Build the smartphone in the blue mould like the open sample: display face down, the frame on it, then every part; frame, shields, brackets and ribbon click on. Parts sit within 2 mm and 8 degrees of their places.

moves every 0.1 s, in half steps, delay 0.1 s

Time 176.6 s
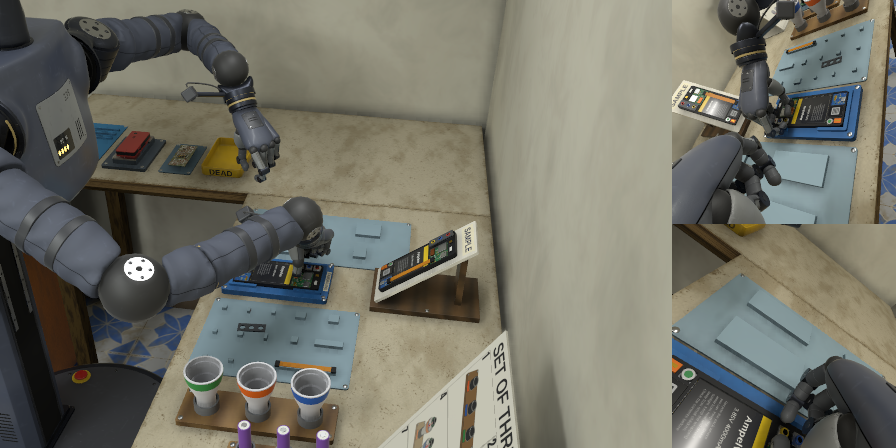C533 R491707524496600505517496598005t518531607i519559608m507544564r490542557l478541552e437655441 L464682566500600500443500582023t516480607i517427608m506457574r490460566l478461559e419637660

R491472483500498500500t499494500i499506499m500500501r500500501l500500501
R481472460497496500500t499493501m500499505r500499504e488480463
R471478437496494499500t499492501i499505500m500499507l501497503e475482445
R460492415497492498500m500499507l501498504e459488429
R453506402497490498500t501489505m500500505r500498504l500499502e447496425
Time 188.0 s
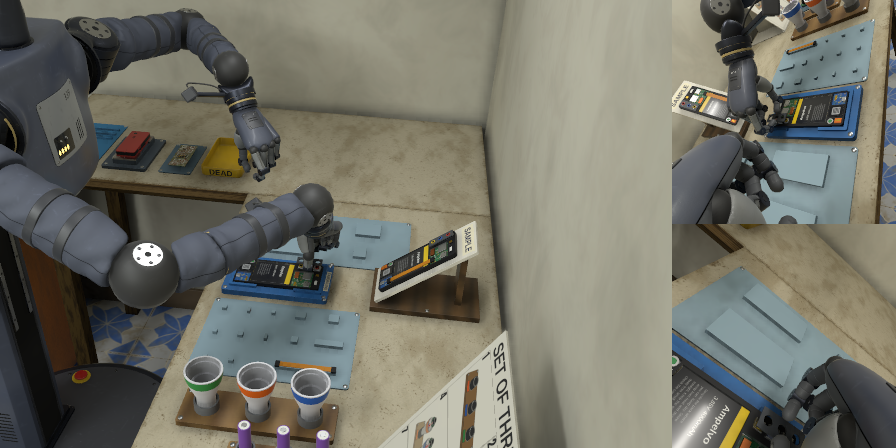C533 R496704523500600499512501599007t518531607i518561608m507545562r490542556l478542551e440652444 L464682566500600500443500582012t517472606i517434608m506457574r490460566l479461560e418636660

hold
R500506500
R498510499
R498510499
R498508499
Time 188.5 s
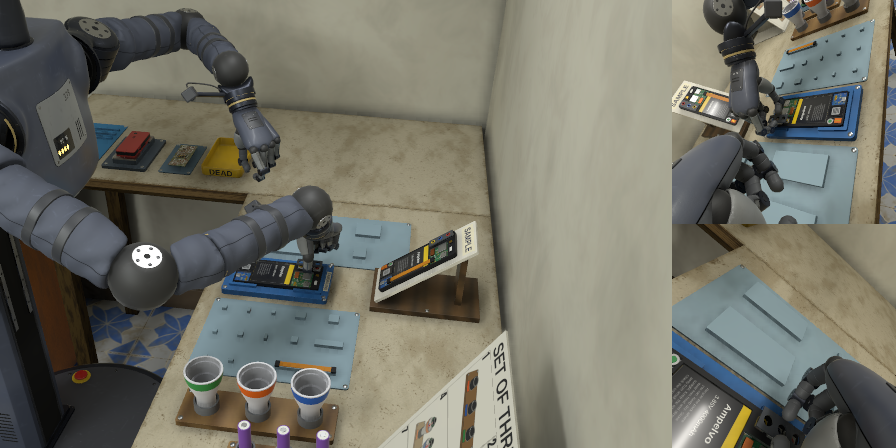C533 R495706524500600499513501599007t518531607i518561608m507545562r490542556l478542551e440653444 L464682566500600500443500582012t517472606i517434608m506457574r490460566l479461560e418636660

R500506500
hold
R500502500
Rt500504498i501495498r500501500
Rt500501499i500498499r500501500
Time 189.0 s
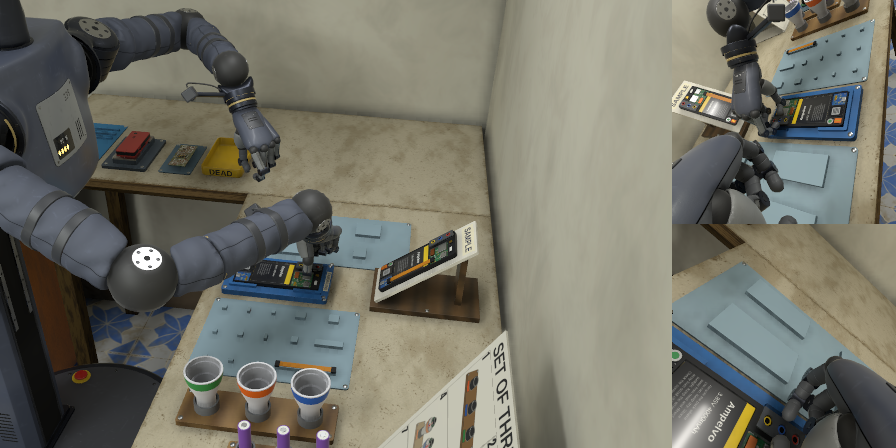C533 R495707523500600499513501599007t518531607i518561608m507545562r490542556l478542551e439653444 L464682567500600500443500582012t517472606i517434608m506457574r490460566l479461560e418636660

Rt500499500i500501500r500499500
Rt500497500i500502500r500499500
Ri500503500
R500500500t500499500m500499504r500499502l500499501
Rm500499506r500499506l501498505
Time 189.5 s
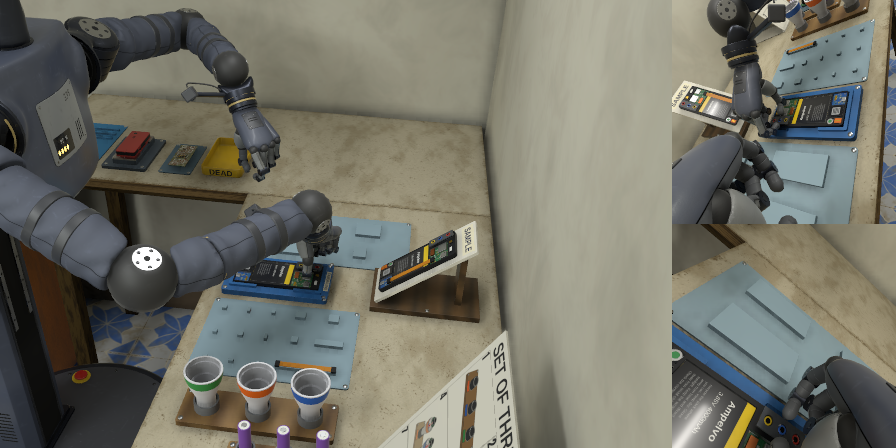C533 R495707523500600499513501599011t518529607i518563608m507545563r490542556l478542551e439653444 L464682567500600500443500582012t517472606i517434608m506457574r490460566l479461560e418636660

Rm500500506r500499506l500499503
Rm500500506l501499505
Rm500500505r500500502l500499504
Rm500499504r500500502
Rr500500502l500499502
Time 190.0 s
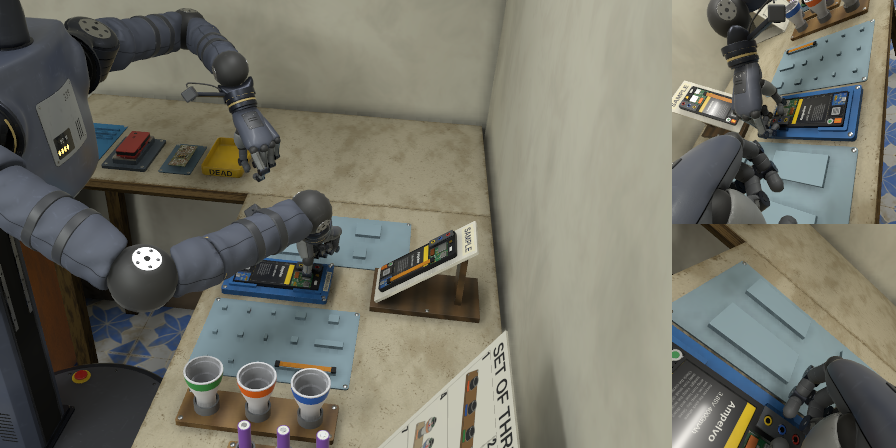C533 R495707523500600499513501599010t518529607i518564608m507544572r490541563l478539558e439653444 L464682566500600500443500582012t517472606i517434608m506457574r490460566l479461560e418636660

R500492500m499500502r500500502e502490497
R500486500r500500502
R501486506507500501500
R503488512516500500500
R505488519528500497500
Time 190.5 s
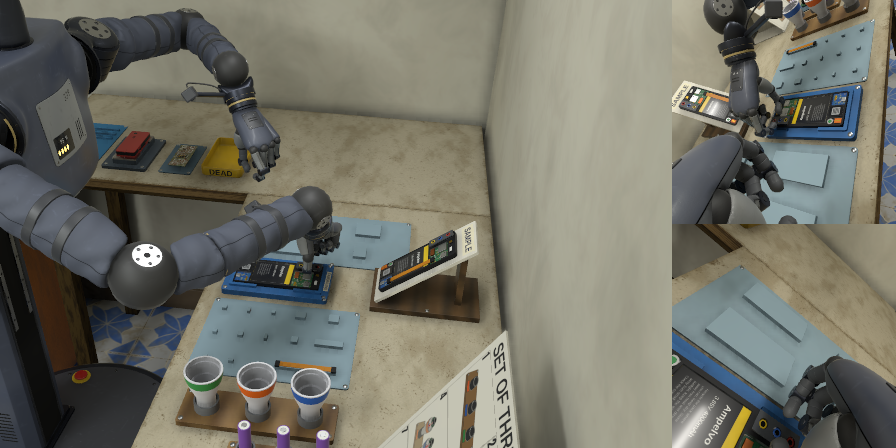C533 R496704525500600503512497599010t518529607i518564608m506544574r490540566l478539559e439653444 L464682567500600500443501582012t517472606i517434608m506457574r490460566l479461560e418637660

R507484523541500494500
R507486526548500494500
R510488526546500493500
R507500521529502495500
R505510514
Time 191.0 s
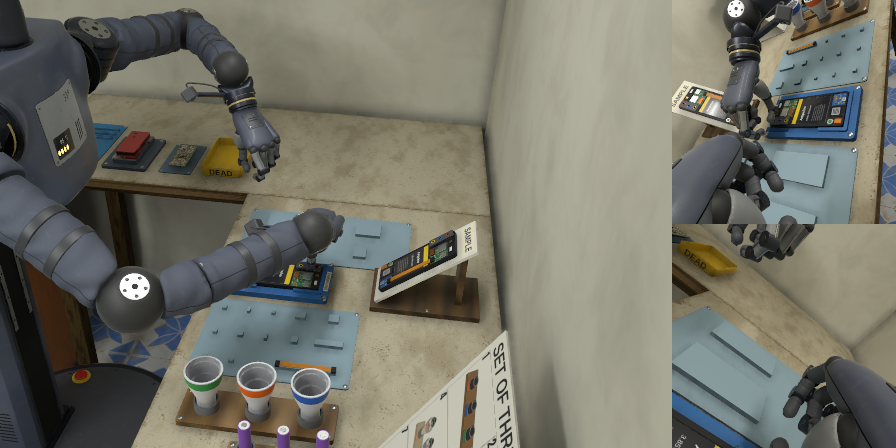C533 R498701532505592539512461591010t518529607i518564608m506544574r490540566l478539559e433666444 L464682566500600500443500582012t517472606i517434608m506457574r490460566l479461560e418637660

R501512506
R500510500
R500510500
R500510500
R500510500
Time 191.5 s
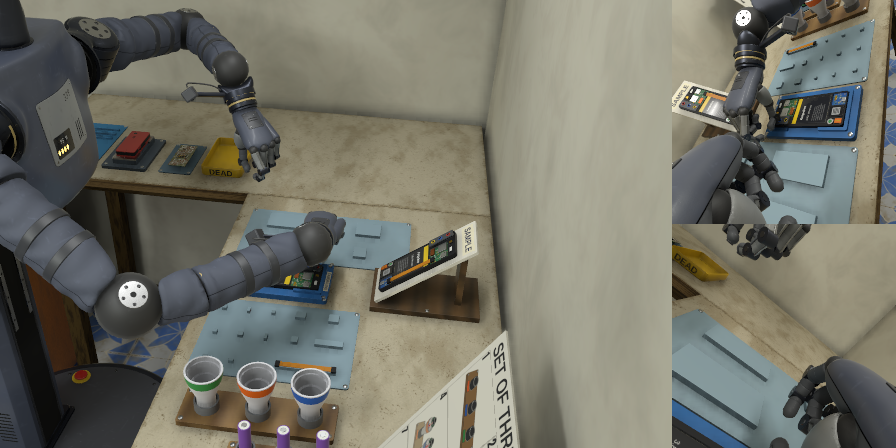C533 R498703534506591541512459590010t518529607i518564608m506544574r490540566l478539559e433667445 L464682566500600500443500582012t517472606i517434608m506457574r490460566l479461560e418636660

R500514500t499500500
R499516502
R499520502
hold
hold
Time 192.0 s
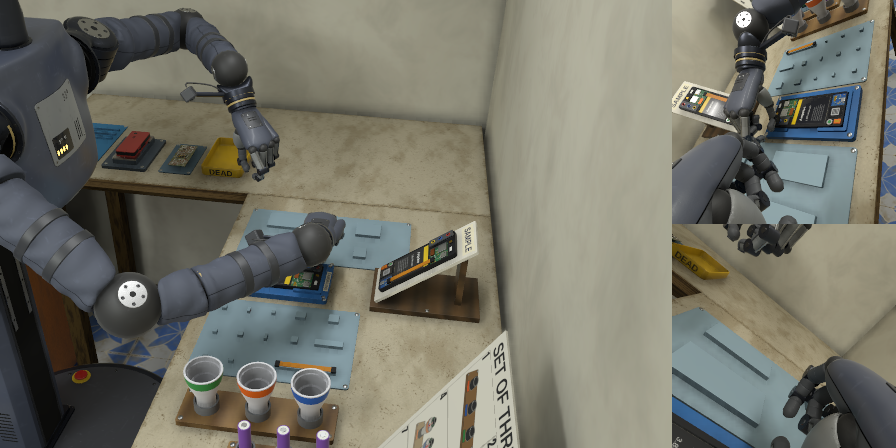C533 R498704533506592540512460591009t518531606i518564608m506544574r490540566l478539559e433667445 L464682566501600500443501582012t517472606i517434608m506457574r490460566l479461560e418636660

Rt499498501
R500518500502498501500
hold
hold
Rt499497501
hold
